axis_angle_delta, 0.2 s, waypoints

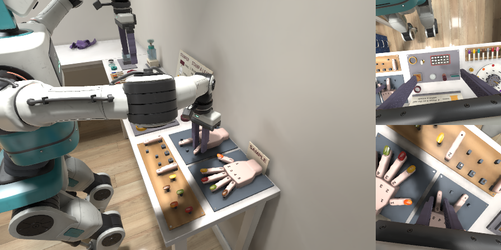R 521 -230 28, 0 0 -100, -36 93 0, 28. L 403 179 269, 0 0 -100, 0 100 0, 128. Base. Camera 214 -725 556, 37 72 -59, 89 -46 0

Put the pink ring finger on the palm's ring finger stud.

right position: 0.0 0.0 1.1; rotation: -0.13 0.94 0.32 0.1
